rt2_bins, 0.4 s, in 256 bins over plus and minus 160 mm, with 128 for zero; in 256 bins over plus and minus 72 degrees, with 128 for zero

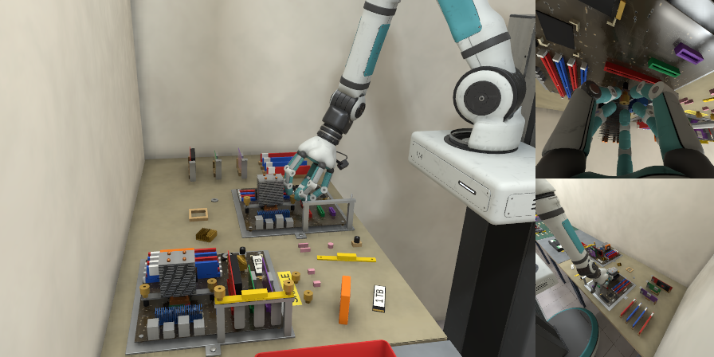R 404 -196 858, 51 14 -85, 41 83 39, 28, tips 0 -23 146, 24 -6 147, 11 18 147, -13 18 146, -22 -6 147. Base. Camera 681 845 1332, -18 -91 -38, -98 19 1

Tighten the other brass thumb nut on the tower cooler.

0 123 127 138 128 128 128 212 128 129 128 127 128 128 129 128 128 128 128 128 128 128 128 128 128 128
